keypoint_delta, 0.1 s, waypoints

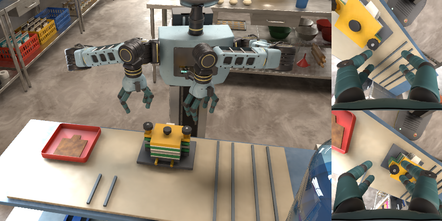R -116 666 898, 0 100 0, 93 0 36, 59, tips 19 -38 131, 19 38 131, -19 37 131, -19 -37 131. L 117 667 858, 0 100 0, 81 0 59, 60, tips 18 38 131, 19 -38 131, -19 -38 131, -19 38 131. Base. Camera 897, -1 61 79, 100 1 0

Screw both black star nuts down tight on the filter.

done
